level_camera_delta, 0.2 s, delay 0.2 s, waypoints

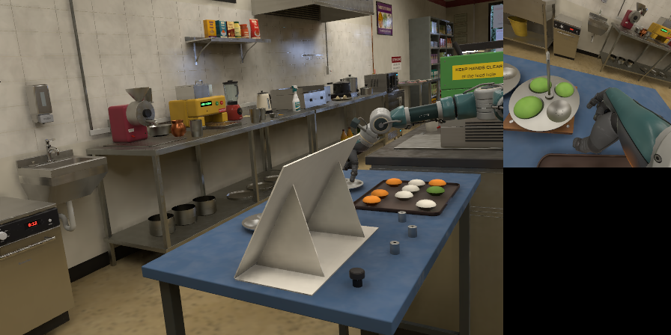R 274 352 1473, -25 95 -19, -62 -1 79, 44, tips 15 6 125, 15 87 126, 6 44 74, -10 41 66, -21 39 60. Base. Camera 440, -2 20 98, 100 9 0

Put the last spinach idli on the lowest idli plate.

R597511490499518499501t499500500i500500500m500500500l499500499 B500500500
